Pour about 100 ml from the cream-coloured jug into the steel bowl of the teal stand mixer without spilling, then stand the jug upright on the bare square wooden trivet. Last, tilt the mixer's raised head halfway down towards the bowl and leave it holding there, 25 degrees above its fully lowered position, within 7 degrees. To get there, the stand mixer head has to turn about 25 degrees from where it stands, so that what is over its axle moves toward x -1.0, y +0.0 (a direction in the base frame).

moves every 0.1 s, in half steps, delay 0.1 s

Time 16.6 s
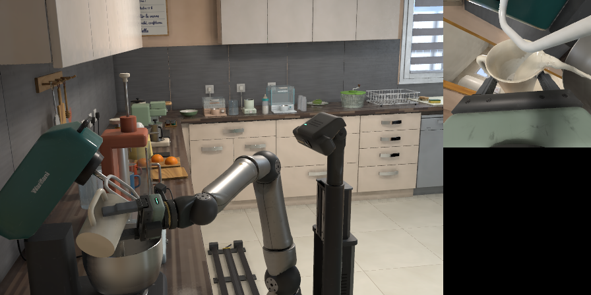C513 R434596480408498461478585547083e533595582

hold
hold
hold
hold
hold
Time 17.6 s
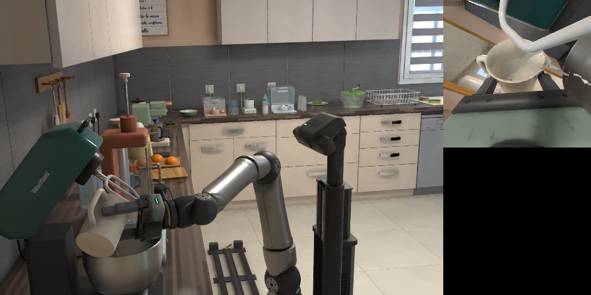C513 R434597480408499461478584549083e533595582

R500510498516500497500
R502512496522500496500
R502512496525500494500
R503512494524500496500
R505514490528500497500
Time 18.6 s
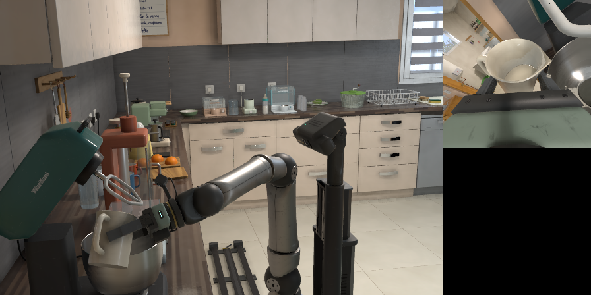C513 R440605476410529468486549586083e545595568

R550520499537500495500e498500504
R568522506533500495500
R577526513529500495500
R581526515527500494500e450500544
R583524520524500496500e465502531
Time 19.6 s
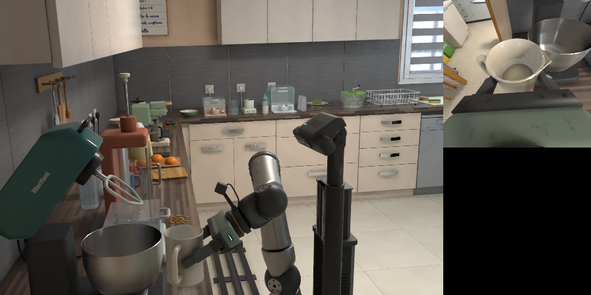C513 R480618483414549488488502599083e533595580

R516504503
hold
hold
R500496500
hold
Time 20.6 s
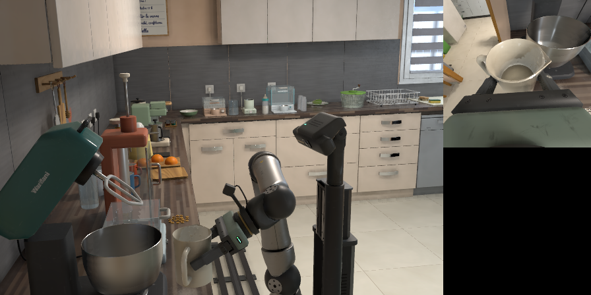C513 R482619483414550489488500599083e533595580

B500497500
B500493500
B500489500
B500485500
B500481500
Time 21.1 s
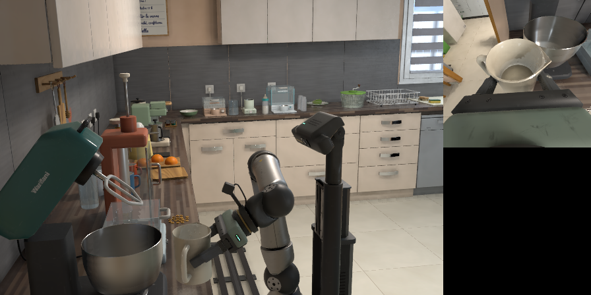C513 R481619489414550489488500599083e532595585

B500477500
B500473499
B499469499
B499466500
B500463500
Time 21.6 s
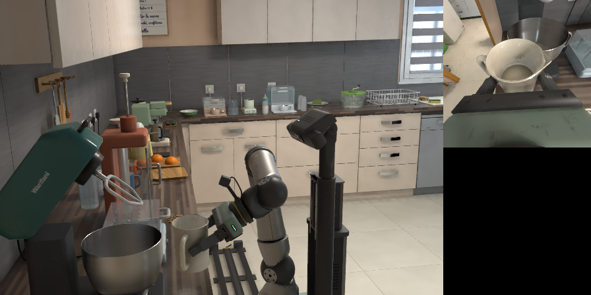C513 R479619506414550489488500599083e530595600

B500459500
B500456500
B499453499
B499450499
B500446500
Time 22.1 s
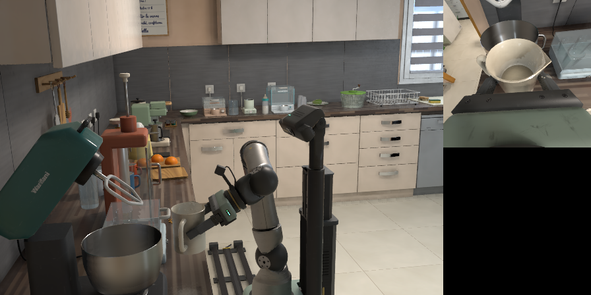C513 R476619529414550490488500599083e527595626

B500444500
B499442499
B499439499
B500437500
B500435500
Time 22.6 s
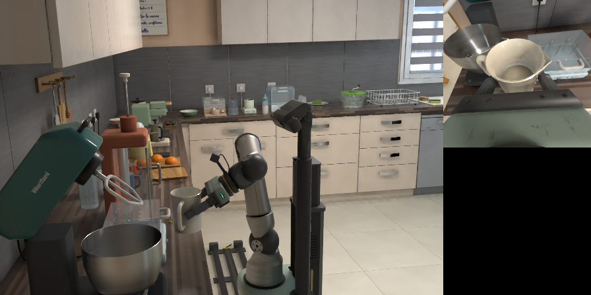C513 R472619562414550490488500599083e523595659

B499433499
B499431499
R502498500 B500430499
B500429499
B500428500
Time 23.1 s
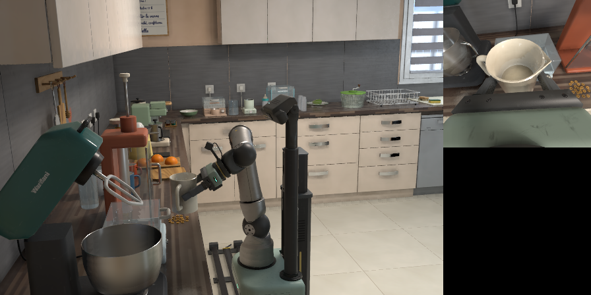C513 R466619605414550490488500599083e519595697

B500427500
B499427499
B499427499
B500427499
B500426499
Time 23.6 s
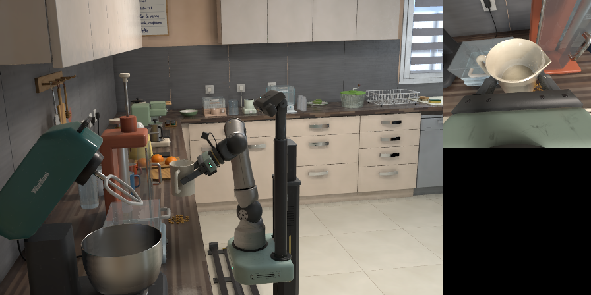C513 R462619642414550490489500599083e514595738

B500426500
B500427500
B500428499
B500429499
B500430499
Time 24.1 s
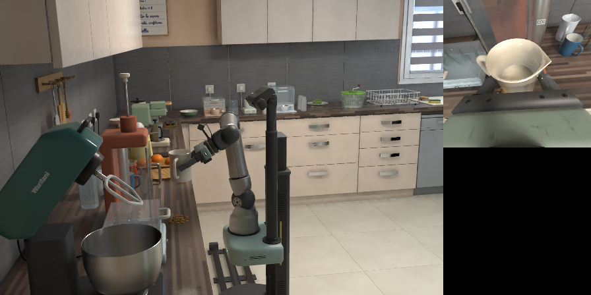C513 R457619682414550490489500599083e509595779

B500431499
B500433500
B500435500
B500437499
B501439499
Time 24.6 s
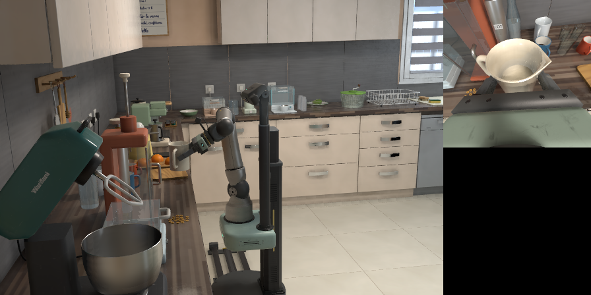C513 R452619720414550491489500599083e505595816

B501442500
B500445500
B500447499
B500449499
B500452500
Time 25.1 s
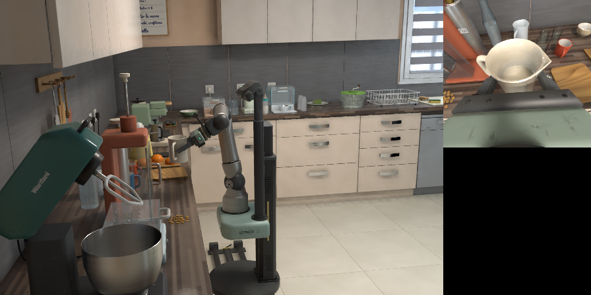C513 R449619750414550491489500599083e501595846

B500456500
B500459500
B501462499
B501466499
B500470500
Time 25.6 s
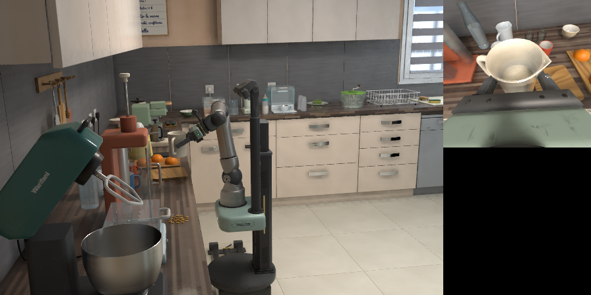C513 R445619774414550491490500599083e498595868

B500474500
B500477500
B500481500
B500485500
B500489500
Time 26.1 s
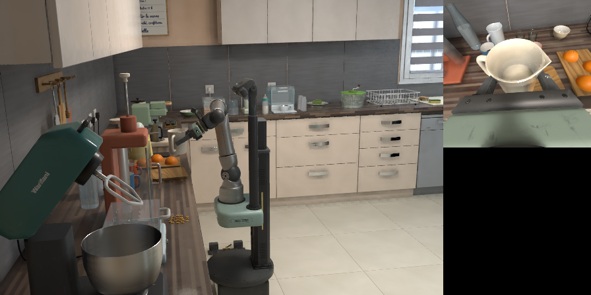C513 R444619785414550491490500599083e497595880

B500493500
B500497500
hold
hold
R495504510500502500500
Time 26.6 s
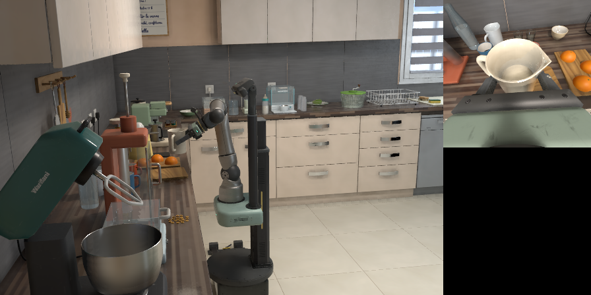C513 R444619786414550491490500599083e497595882

R488512521500506500500
R476526538500512500500
R467538553500516500500
R460548567498518500500
R460558569500520500500
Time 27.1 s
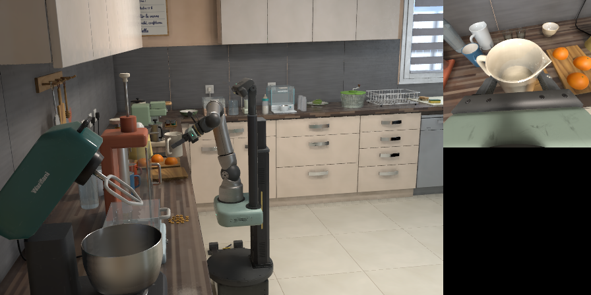C513 R437628798413550501501501600083e490597888

R464566559500520500500e490504519
R474572544500516500500e501500508
R488570525500510500500e509498495
R497564510e515496485
R502546500
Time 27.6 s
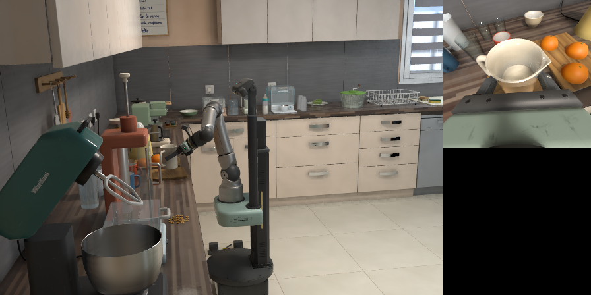C513 R431647808414550511514501599083e491597889

R502526500
R502510500
R500502500
hold
hold
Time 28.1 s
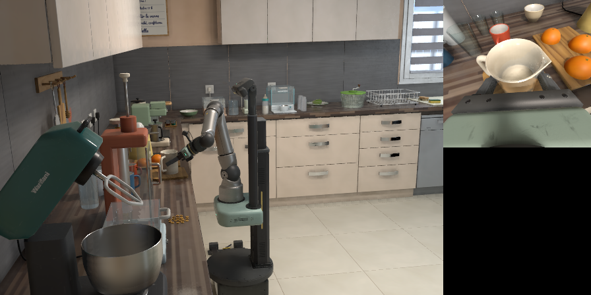C513 R431651808414550511513500599083e492596888

R500502500498502498527
hold
R500502500500500500500
hold
R506494499
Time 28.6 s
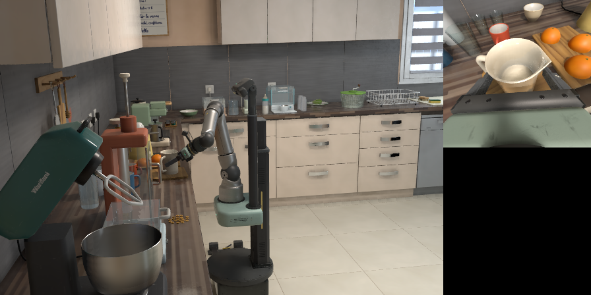C513 R431651808414550512514500599110e492596888

R516482497
R533466495
R551446493498500500500
R551436493490504499500
R535438495480510498500
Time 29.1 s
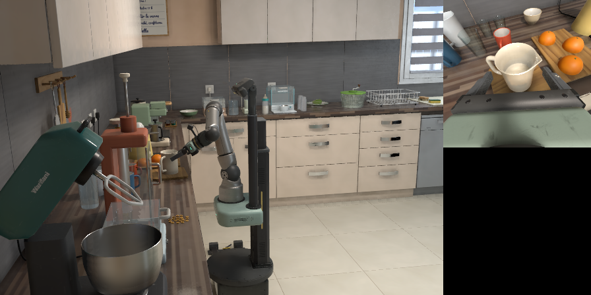C513 R442638807415551511516506599110e489597890

R514446497472514499500
R500456498468516499500
R496462498468516499500
R494462497470516499500
R494462499468516499500e505500507
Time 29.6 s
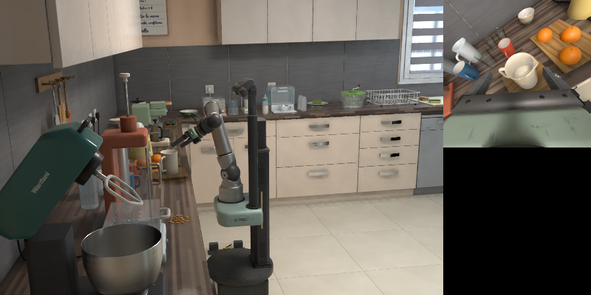C513 R442626806417555507531534589110e488597892

R494464499468516499500
R494464497468516499500
R492464497468514499500
R492462499468514499500
R492462499468516497500
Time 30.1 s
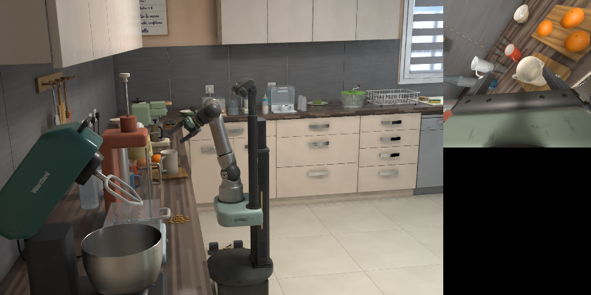C513 R440617806418557502542557571110e488598894

R494462497470516499500
R494462497470514499500
R494462497468514499500
R492464497468516499500
R494464497468516499500
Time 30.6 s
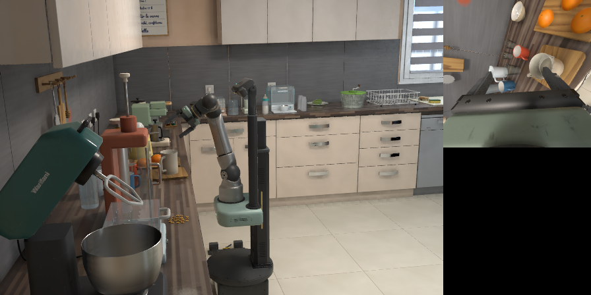C513 R438606805419559497552574543110e488598894

R494462497468516499500
R492462499468514499500
R492464497470514499500
R492468499474512500500
R496476498482510498500
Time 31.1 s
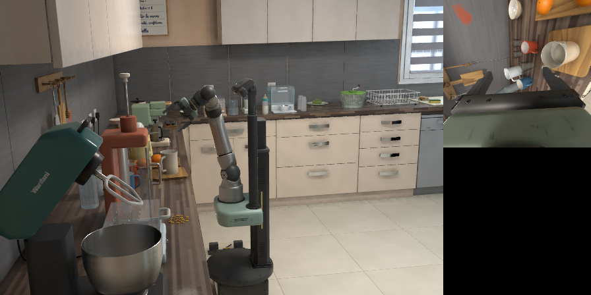C513 R436595805419558490557582511110e489597894

R498486500488506499500
hold
hold
R500500500
hold
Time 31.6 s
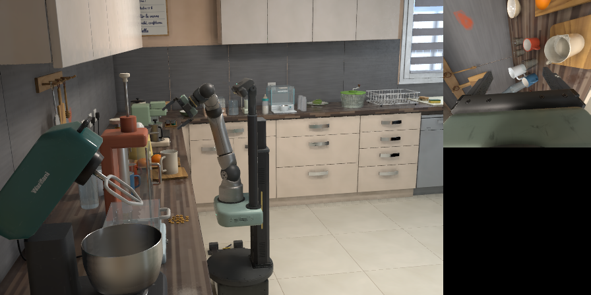C513 R436594805419557490557582507110e489597893

R500498500
R500490500e508488501
R500480500e506476501
R500470500e502466500
R498460500e500462500
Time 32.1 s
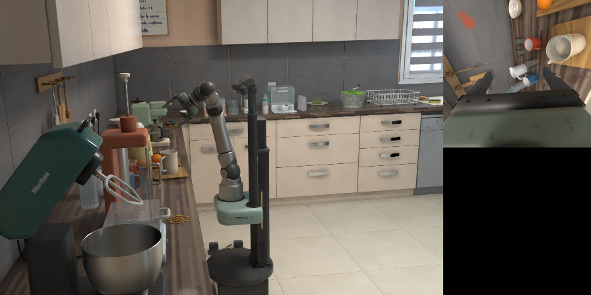C513 R436590805419557490557582507110e490593893

R500450500e502458496
R500450500e502458496
R500458500e500460498
R500462500e500460500
R500460500e500460500
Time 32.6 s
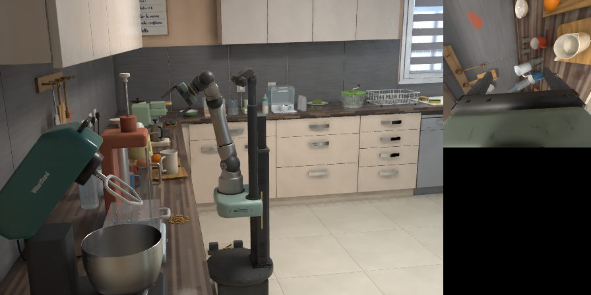C513 R436577805419557490557582507110e491581893

R500458500e500460500
R500462500e500460500
R500462500e500460500
R500460500e500460500
R500462500e500460500
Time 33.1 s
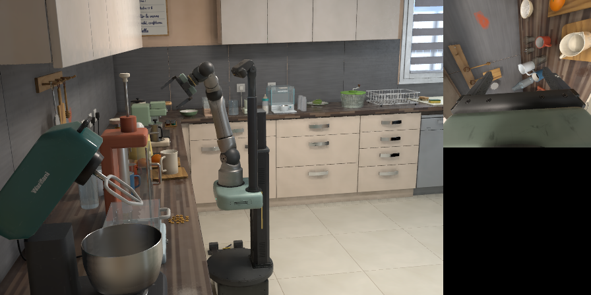C513 R436566805419557490557582507110e491570893

R500462500e500460500
R500460500e498460500
R500458500e500460500
R500462500e500460500
R500462500e500460500
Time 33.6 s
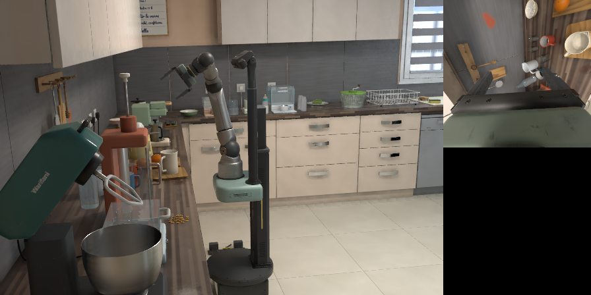C513 R436553805419557490557582507110e491559893

R500460500e500460500
R500460500e500460500
R500466500e498460502
R500476500e495462506
R500486500e498476504
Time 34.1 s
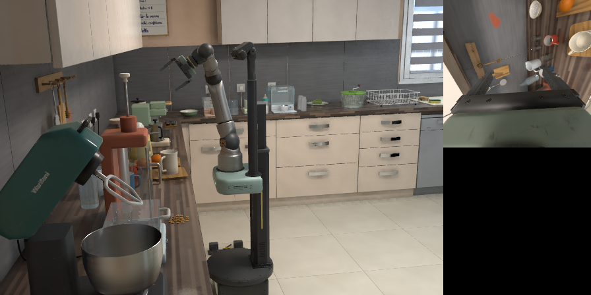C513 R436545805419557490557582507110e490548893

R500494500e500494500
hold
hold
hold
hold
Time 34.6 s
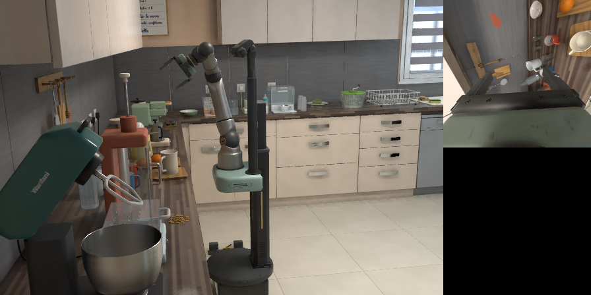C513 R436544805419557490557582507110e490547893

B500501500
B500505500
B500510500
B500514500
B500518500
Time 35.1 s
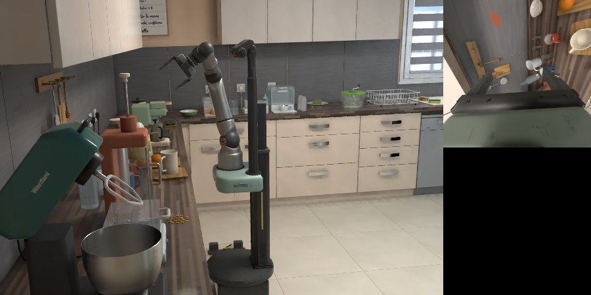C513 R437544801419557490557582507110e491547890

B500522500
B500526500
B499529500
B499533500
B500537499
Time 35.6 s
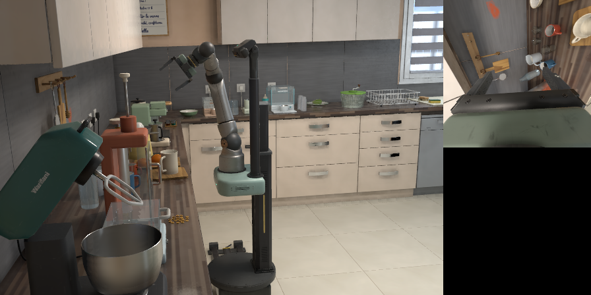C513 R439544786419557490557582507110e493547875

B500541499
B500544500
B500548500
B499551500
B499554500
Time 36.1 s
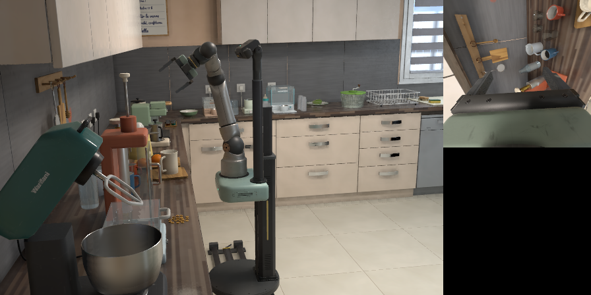C513 R441544761419557490557582507110e496547849

B500556500
B500559499
B499561499
B499564500
B500566500
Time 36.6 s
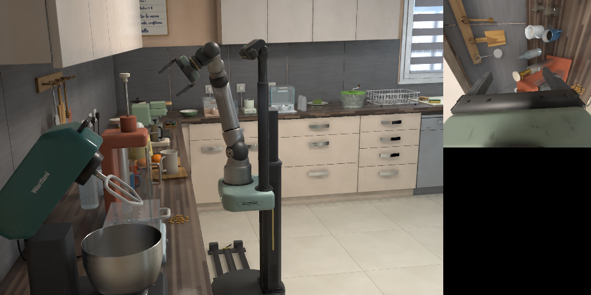C513 R445544728419557490557582507110e500547816

B499568500
B499569500
B500570500
B499571499
B499572499
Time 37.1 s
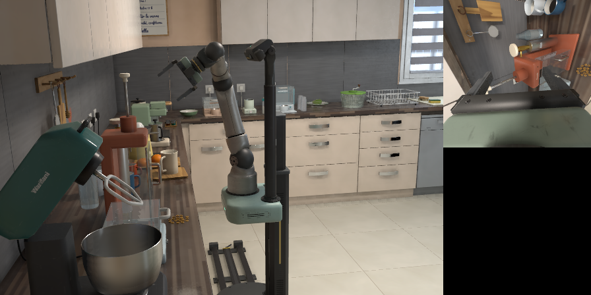C513 R450544689419557490557582507110e504547777

B499573500
B499574500
B500574499
B499574499
B498573500
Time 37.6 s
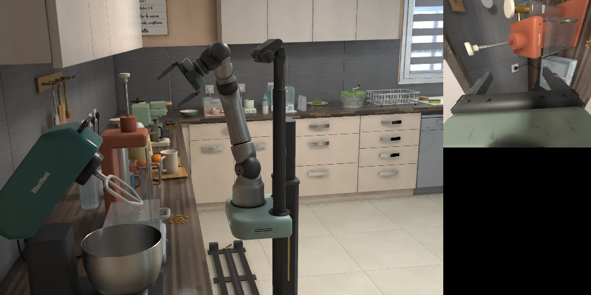C513 R454544648419557490557582507110e509547736

B499572500
B500572500
B499571500
B499569499
B499568499
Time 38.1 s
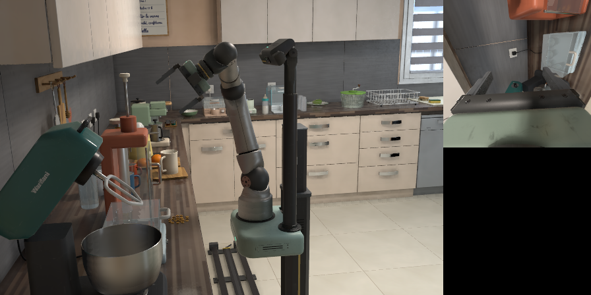C513 R459544608419557490557582507110e514547697

B499566500
B499564500
B499562500
B499560500
B499558499
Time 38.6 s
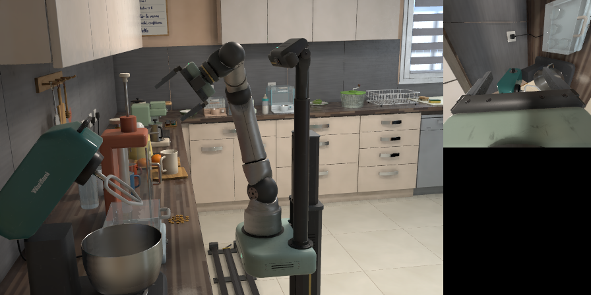C513 R463544573419557490557582507110e518547661

B500555499
B499551500
B499548500
B499545500
B499542500
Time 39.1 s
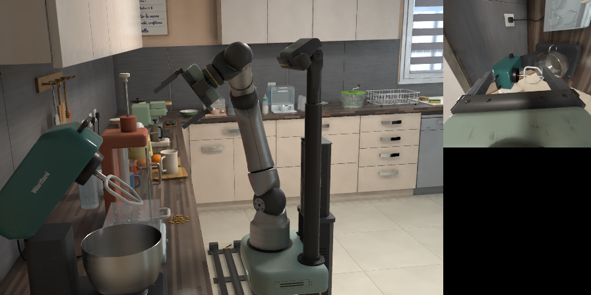C513 R466544543419557491557582506110e521547633

B500539500
B499535500
B499531500
B500527499
B500523499
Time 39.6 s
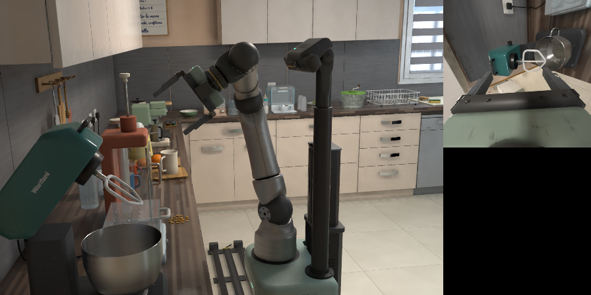C513 R468544526419557491557582506110e523547615

B500519500
B499515500
B499511500
B500507500
hold
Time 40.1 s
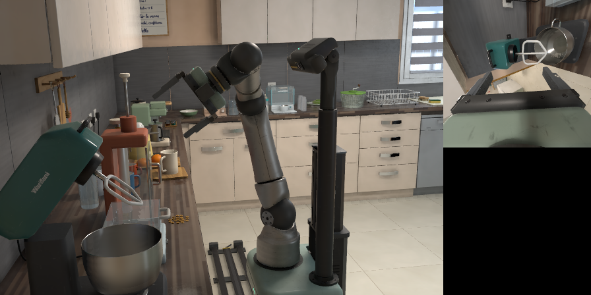C513 R469544519419557491557582506110e524547607

hold
hold
hold
hold
hold
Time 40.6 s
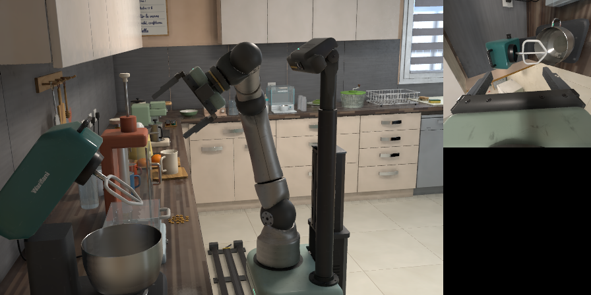C513 R469544519419557491557582506110e524547607

R486498497500500500460
R470494495500500500460
R447490491500500500460
R429486487500500498472
R433486486
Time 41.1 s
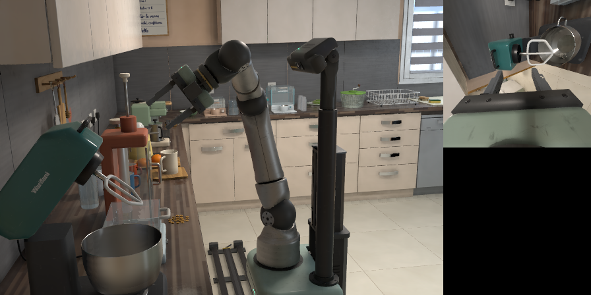C513 R456542517419558491558581506042e526546602

R449488489500498500500
R455492492e532494463
R455492492
R464486495e517498467
R472488495e475504490
